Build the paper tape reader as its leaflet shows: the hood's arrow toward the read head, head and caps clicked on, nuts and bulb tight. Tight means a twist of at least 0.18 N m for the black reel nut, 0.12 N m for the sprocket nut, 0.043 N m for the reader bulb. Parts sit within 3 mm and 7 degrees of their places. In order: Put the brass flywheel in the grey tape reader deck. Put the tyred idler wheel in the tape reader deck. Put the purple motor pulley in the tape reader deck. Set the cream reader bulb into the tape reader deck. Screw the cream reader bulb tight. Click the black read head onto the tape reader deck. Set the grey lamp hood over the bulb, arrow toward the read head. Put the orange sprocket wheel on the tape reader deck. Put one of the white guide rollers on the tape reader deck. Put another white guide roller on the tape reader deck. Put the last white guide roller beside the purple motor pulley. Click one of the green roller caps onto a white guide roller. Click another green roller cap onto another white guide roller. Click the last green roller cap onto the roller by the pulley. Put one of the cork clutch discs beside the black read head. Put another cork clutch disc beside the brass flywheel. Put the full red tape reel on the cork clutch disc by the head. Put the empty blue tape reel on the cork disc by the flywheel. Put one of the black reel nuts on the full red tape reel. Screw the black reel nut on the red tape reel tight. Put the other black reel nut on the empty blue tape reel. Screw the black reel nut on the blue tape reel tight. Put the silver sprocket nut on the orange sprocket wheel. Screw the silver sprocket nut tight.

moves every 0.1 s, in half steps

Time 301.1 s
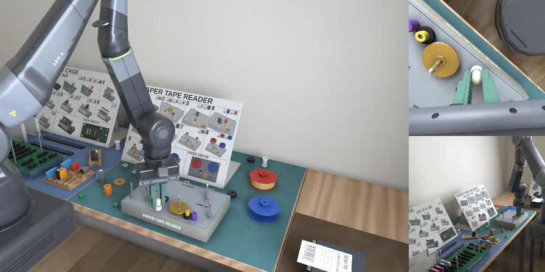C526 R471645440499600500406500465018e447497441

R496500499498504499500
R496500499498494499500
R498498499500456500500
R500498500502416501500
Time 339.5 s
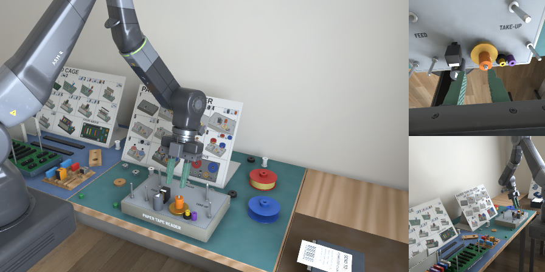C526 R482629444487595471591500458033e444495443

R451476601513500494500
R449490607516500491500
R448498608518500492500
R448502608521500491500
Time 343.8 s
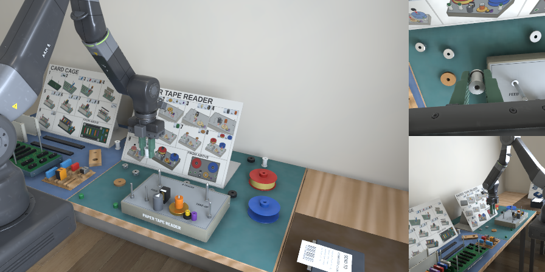C526 R456633487500600501591500458021e422495460

R483470387
R482490383
R481498385
R482502400
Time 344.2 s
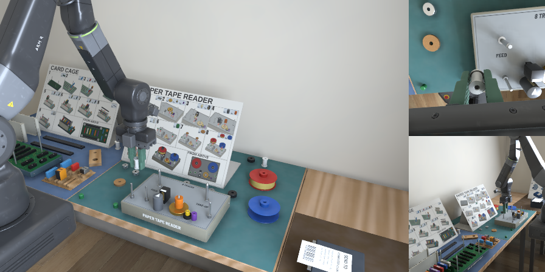C526 R452631463500600500591501458021e422486449

R486504417
R491508441
R494512461
R495510481
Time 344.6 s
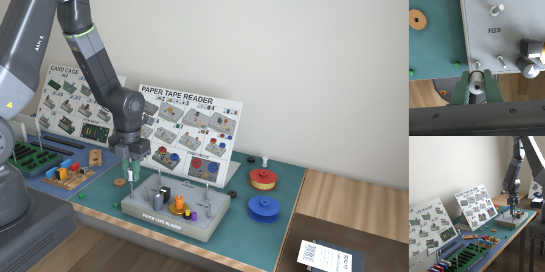C526 R450633452500600500591500458021e425485445

R497506492
R498502499
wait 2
R500500500
hold
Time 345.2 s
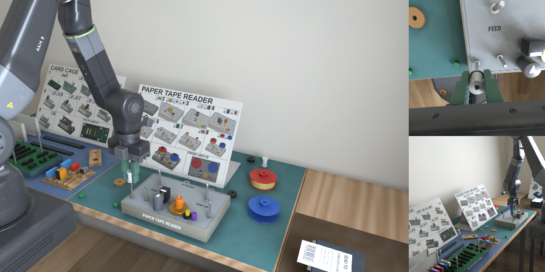C526 R450634451500600500591500458021e425486446

R500502500
R500506500
R498510499
R498510499
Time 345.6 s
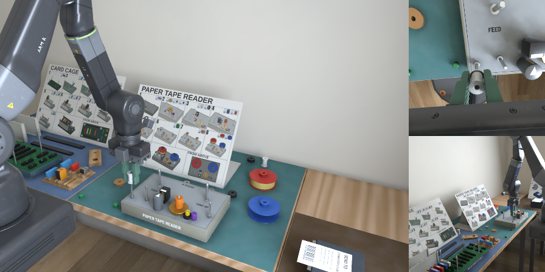C526 R450635452500600500591500458021e426487447

R498510499
R498510499
R500510500
R501510498
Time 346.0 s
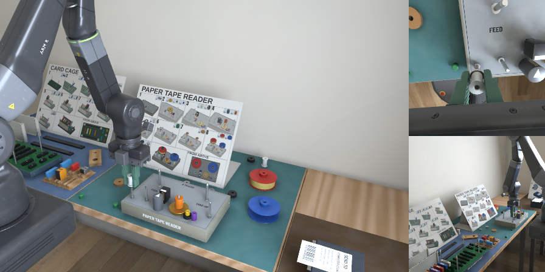C526 R450637452500600500591500458021e428489449

R498510499
R498510499
R498510499
R501510498
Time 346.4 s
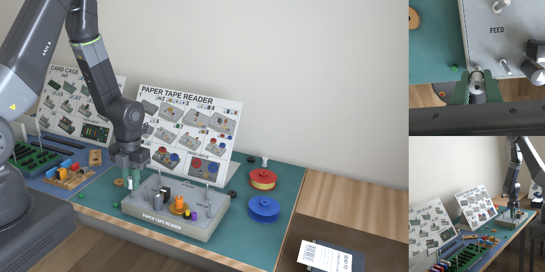C526 R450640452500600500591500458021e429491451

R501510498
R498510499
R498510499
R498510499
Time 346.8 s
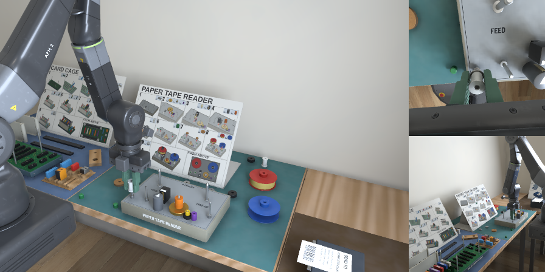C526 R450642452500600500591500458021e430493453

R501508498
R501508498
R498510499
R498512499
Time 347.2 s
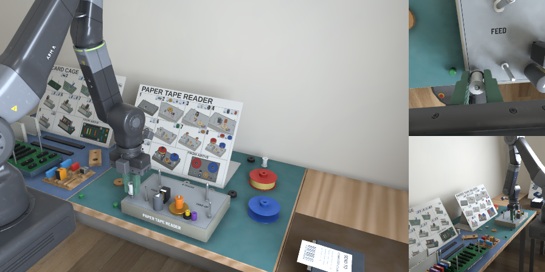C526 R450644452500600500591500458021e432495454

R498510499
R501508498
hold
R498502499
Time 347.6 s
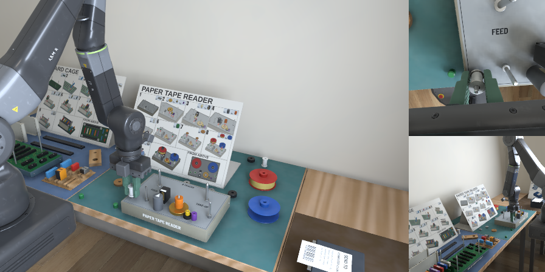C526 R450646451500600500591500458021e433497456

hold
hold
R498500499500500500511
hold
hold
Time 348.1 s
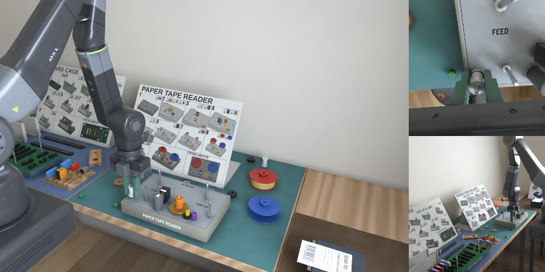C526 R450646452500600500591500458021e433497456

hold
R501494498
R498470499
R494442504501502498506
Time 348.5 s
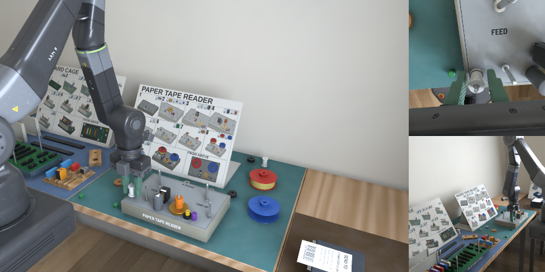C526 R450646452500600500591500458032e431495454

R480418524501506498500
R464412548500512500500
R442432574500528500500
R431462593500544500500
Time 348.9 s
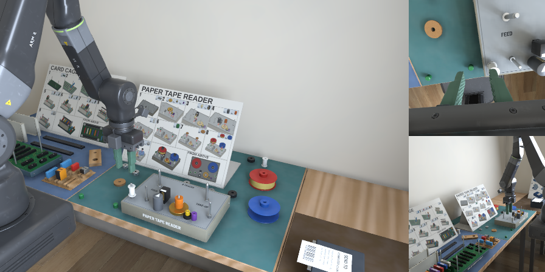C526 R443628461501600500585500448038e415482446

R428486605499554502500
R434496611501562503500
R443500615502568501500
R452502619500572500500
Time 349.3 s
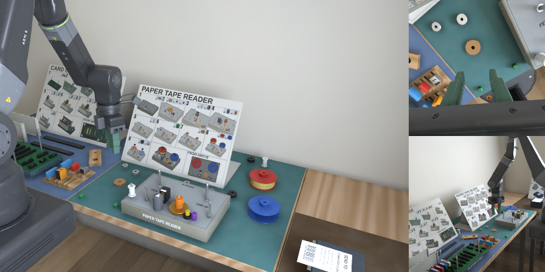C526 R429626485501600500555500416038e403484453

R459502624500574500500
R467500625502576501500
R474500625502576501500
R478502625502572501500
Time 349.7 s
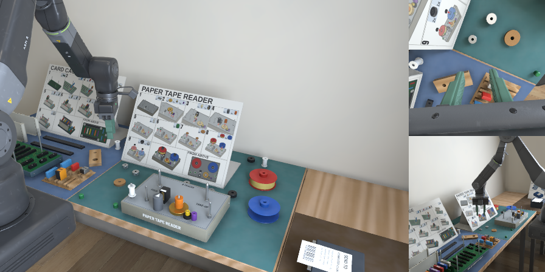C526 R422626509501600499509499400038e397491465

R479506623502568501500
R481512617502562501500
R484522605502552501500
R486532589503540499500
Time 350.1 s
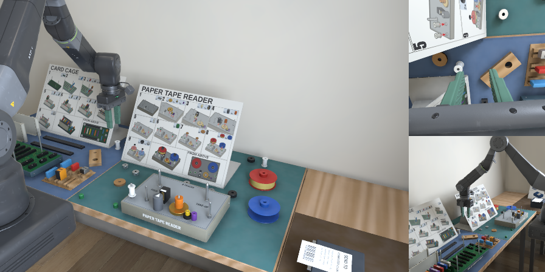C526 R417629538500600499458499409038e395504477

R490544567503530499500
R492554546502522501500
R497564523500514500500
R501566509
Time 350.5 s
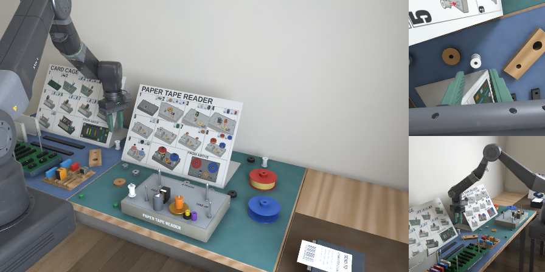C526 R416638549500600499443500418038e394517486

R502556501502500501500
R501540498
R501520496
hold
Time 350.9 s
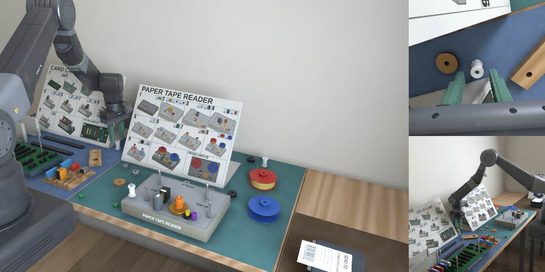C526 R416650549500600499443500418038e394523490

hold
hold
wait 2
R501520498
R501540496
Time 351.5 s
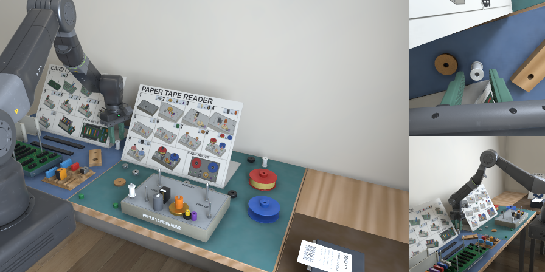C526 R416651549500600500443500418038e395524490

R501546496
R501534498500500500463
R501520498
R500506500
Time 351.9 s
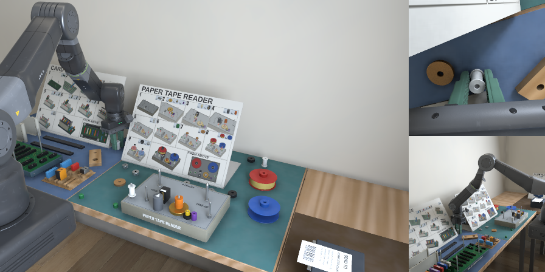C526 R416659549500600499443499418021e395530493

R501500498
R499500497
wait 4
R501476498
R501450498
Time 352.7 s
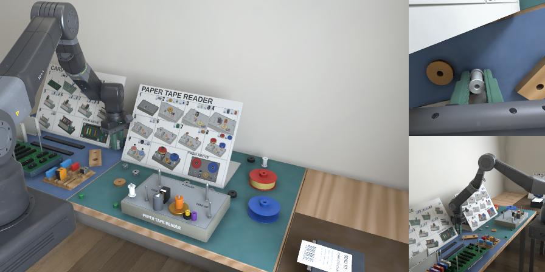C526 R416659549500600499443499418021e395529493

R501432498
R500428494
R501428487
R500428474500498500500
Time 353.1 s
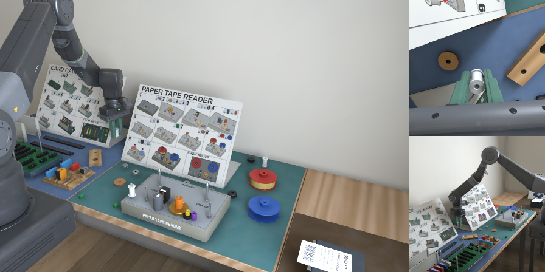C526 R416645548500600500443500418021e394518487

R499432450500490500500
R497440426500480500500
R496460402500472500500
R497478384500464500500
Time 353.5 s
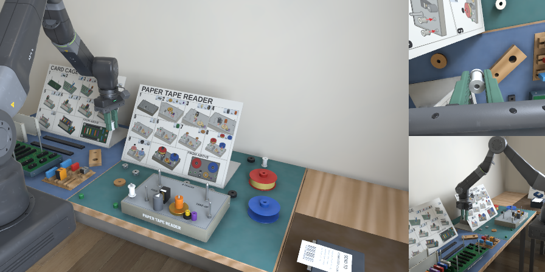C526 R415631533500600500454500411021e394503476

R504490377500458500500
R515496377500454500500
R529500380498452499500
R541500383498450499500
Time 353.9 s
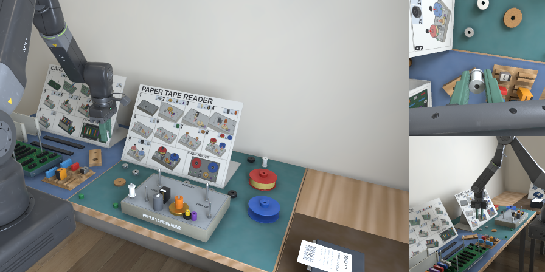C526 R418630507500600500486500401021e396492465

R554498388498448499500
R563498392500446500500
R568498396500446500500
R572498400498448499500
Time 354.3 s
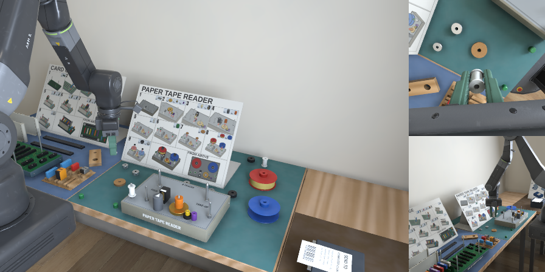C526 R431630484500600501525501403021e406487457

R577500404498450499500
R580500407500452500500
R580500409500458500500
R576502412499462497500
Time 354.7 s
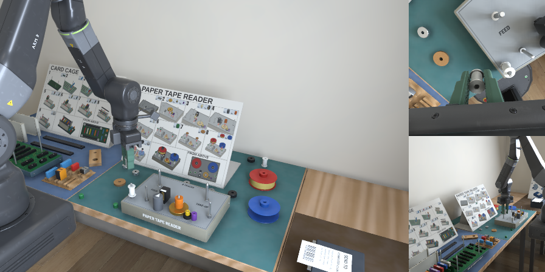C526 R447630464499600501557501418021e419485448

R566504421499470497500
R556506436498478499500
R539508455498486499500
R525510471
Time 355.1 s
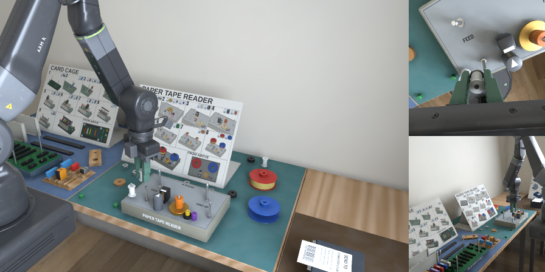C526 R459631451499600500569501428021e430486442

R512508486
R503506497
hold
hold
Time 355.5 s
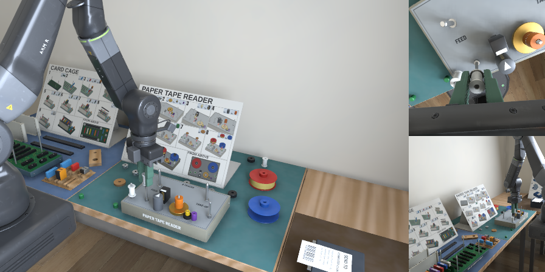C526 R461633448500600500570500429021e432487442

hold
hold
R498502499500498500500
R500506500
R500510500
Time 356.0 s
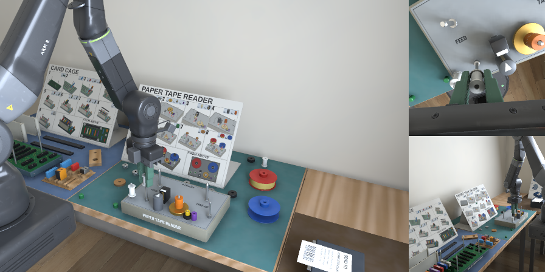C526 R461634448500600500571500430021e433488442

R499510497
R499508497
R498508499
R498510499
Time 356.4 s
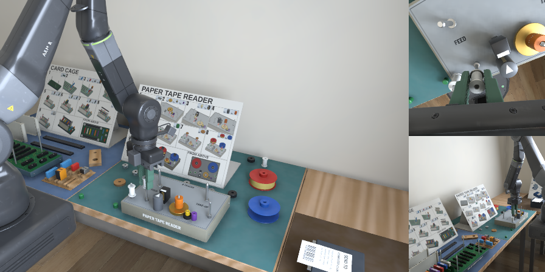C526 R461637448500600500571500430021e434489444

R498512499
R498510499
R498510499
R498510499
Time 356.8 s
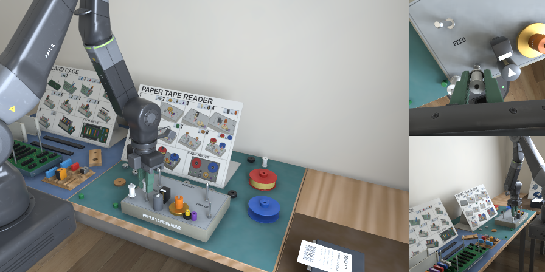C526 R461639448500600500571500430021e436491445

R498510499
R498508499
R499508497
R499510497
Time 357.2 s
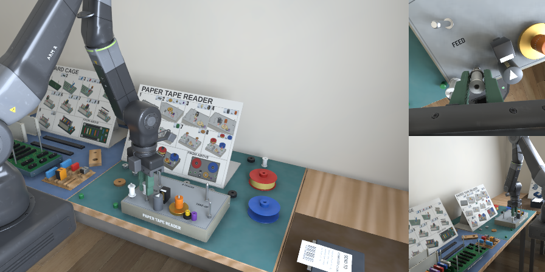C526 R461641448500600500571500430021e437493447

R498510499
R498510499
R498510499
R500510500
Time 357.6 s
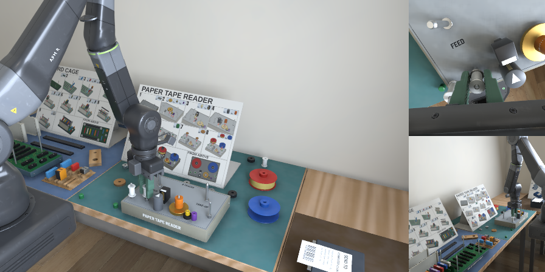C526 R461644448500600500571500430021e439495449

R500508500
R498508499
R498510499
hold
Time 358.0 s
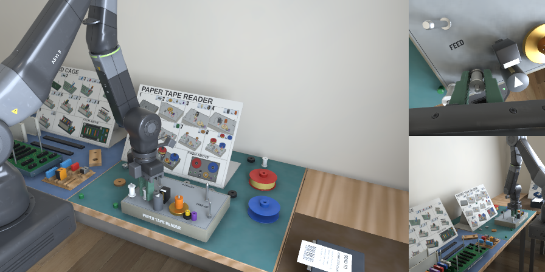C526 R461646448500600500571500430021e440497450

hold
hold
R499500497500500500510
hold
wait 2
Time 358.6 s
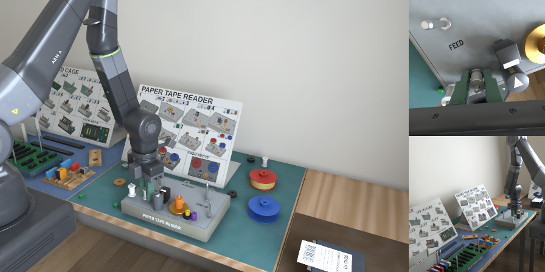C526 R461646448500600500571500430027e440497450

hold
hold
R498494499
R498472499
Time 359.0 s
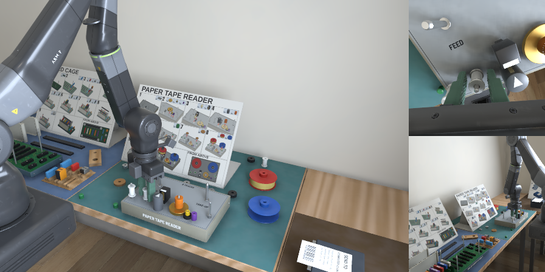C526 R461645448500600500571500430031e440497450

R498446499
R498428499
R498422499500500500507
R498434499
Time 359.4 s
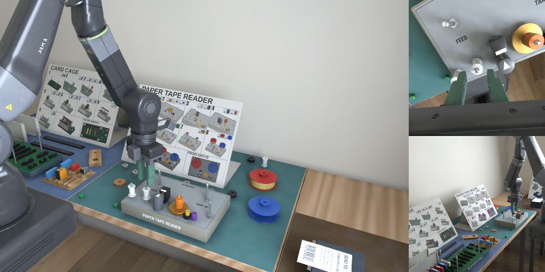C526 R461630448500600500571500430031e431486441

R498452499
R498476499
hold
hold
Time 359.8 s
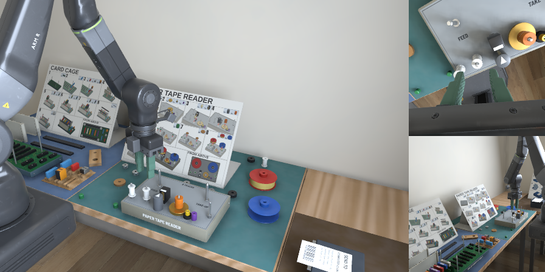C526 R461626448500600500571500430038e427482437

hold
hold
B500496500
B501486500
B503471500
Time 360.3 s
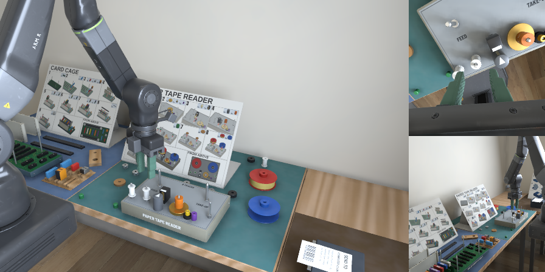C526 R463626448500600500571500430038e429482436

B504457500
R506500496 B505447500
B506442500
B506442501
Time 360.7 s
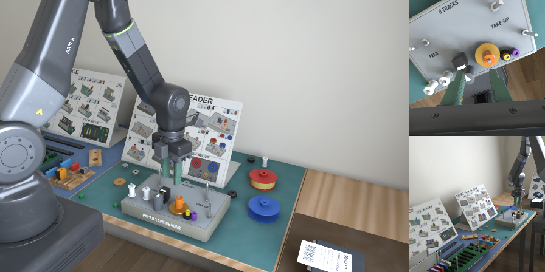C526 R480626441500600500571500430038e449482429

B505446501
B504454500
R496498500 B503466500
B502481500
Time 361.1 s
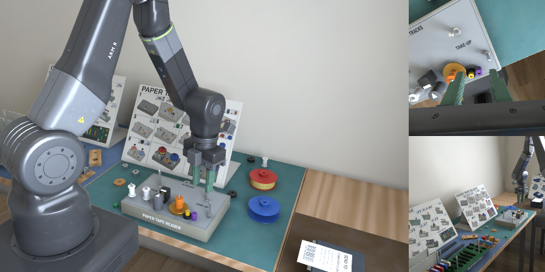C526 R503626433500600500571500430038e468482422

hold
hold
hold
hold
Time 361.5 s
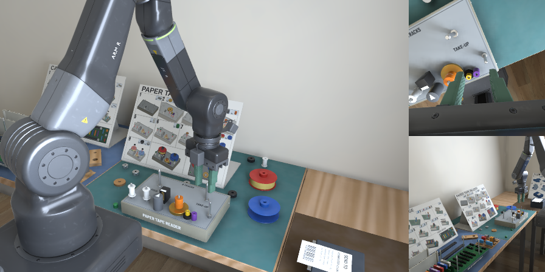C526 R503626433500600500571500430038e469482421

hold
hold
hold
R513502522501494498500
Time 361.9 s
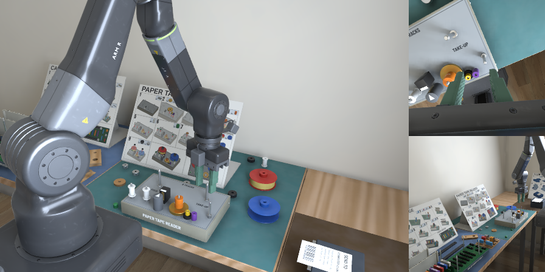C526 R504626433500600500571500430038e470482421

R532506549503488497500
R549510576506478496500
R562512594507470494500
R567514602509464495500
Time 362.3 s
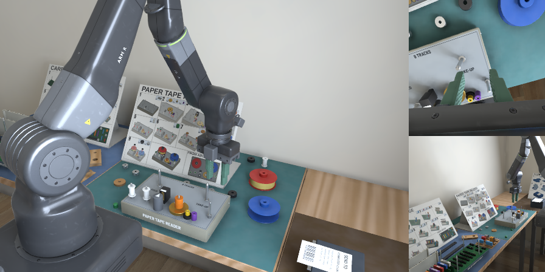C526 R514628448502600503581500441038e473487428

R570514606511458494500
R569512607514452493500
R568512609515450495500
R567512607515450495500
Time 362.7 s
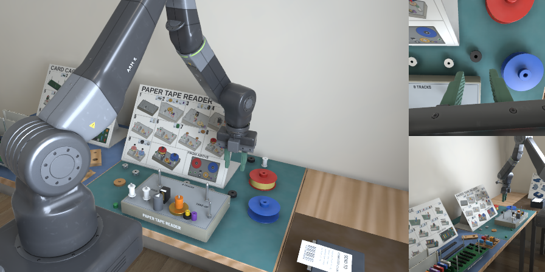C526 R527631468504599511595500467038e481497437

R567512607517450496500
R566512608516450498500
R567514607515450500500
R565516606514452501500
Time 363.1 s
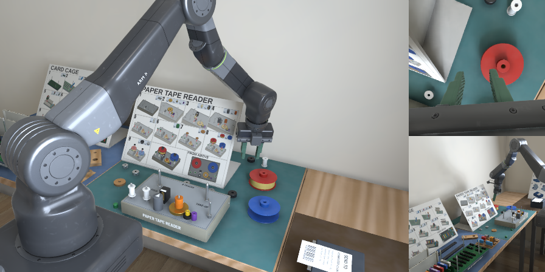C526 R544634495498597524600500509038e490512444

R562518603514456501500
R557522594512464503500
R551526583510472502500
R542532568508480501500
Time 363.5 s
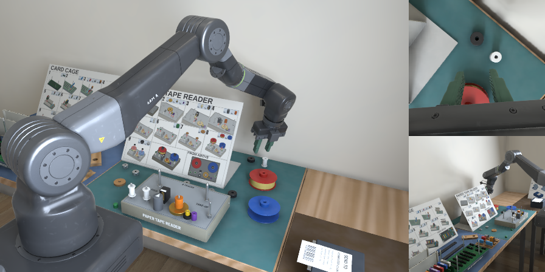C526 R555639513489595529594501534038e499534452

R532538554506486502500
R519536533
R509532516503498499500
R502516505
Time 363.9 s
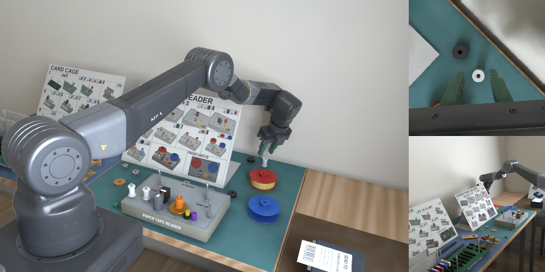C526 R562647524485594531590500543038e502551456

hold
hold
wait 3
R496498499
hold
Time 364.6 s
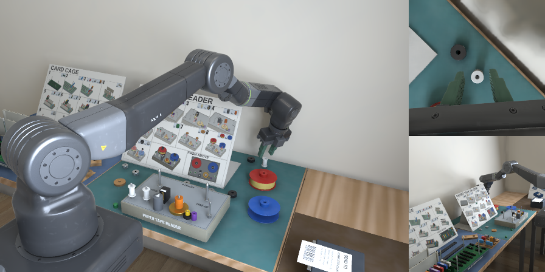C526 R562648524485594531591500542038e502552456

R496496500
hold
hold
R498522499
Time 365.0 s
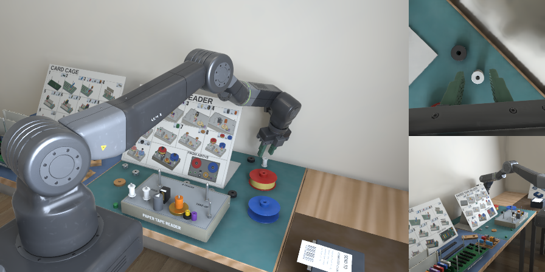C526 R562648524486594532591500542038e502552456

R498546499
R498552499
R498536499500500500462
R498520499
